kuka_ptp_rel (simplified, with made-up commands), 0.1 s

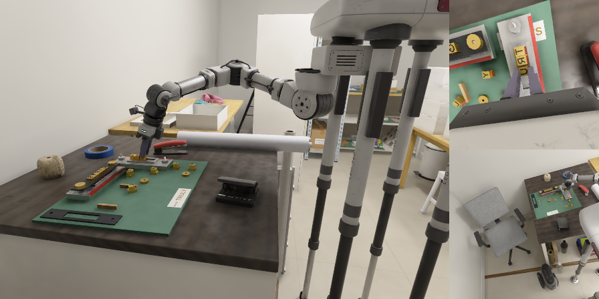R joints 46 103 -100 100 -95 68 60, 828 25 63, 33 -2 -94, -4 -100 1, 17. Torso joints 616. Base. Camera 436 917 404, 10 -94 -33, -99 -11 1

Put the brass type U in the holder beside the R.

PTP_REL {A1 -0.17, A2 -0.14, A3 -0.12, A4 -0.43, A5 -0.03, A6 -0.08, A7 -0.25}
GRIP(0.2)
